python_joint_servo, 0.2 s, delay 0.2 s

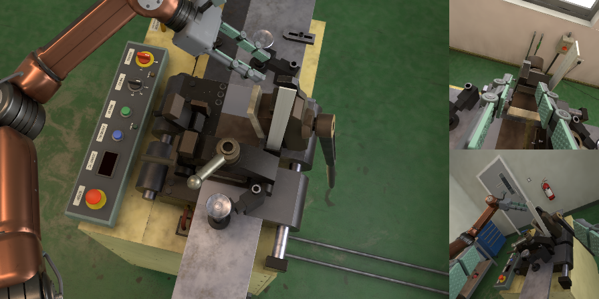R joints 37 26 3 103 -75 79 -23, 497 -56 1341, 6 100 -7, 95 -8 -30, 138. L joints -12 77 32 77 -65 71 -52, 506 629 1227, 71 -37 -60, -46 -89 0, 40. Torso joints 506. Camera 319 149 2067, 9 35 -93, 97 -24 0
right.servo_j([0.643, 0.459, 0.059, 1.806, -1.305, 1.371, -0.394])
right.gripper.move(0.138)
left.servo_j([-0.209, 1.352, 0.550, 1.352, -1.138, 1.234, -0.909])
left.gripper.move(0.040)
torso.move(0.506)

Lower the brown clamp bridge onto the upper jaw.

right.servo_j([0.643, 0.459, 0.059, 1.807, -1.305, 1.371, -0.393])
left.servo_j([-0.104, 1.338, 0.401, 1.350, -1.164, 1.158, -0.900])
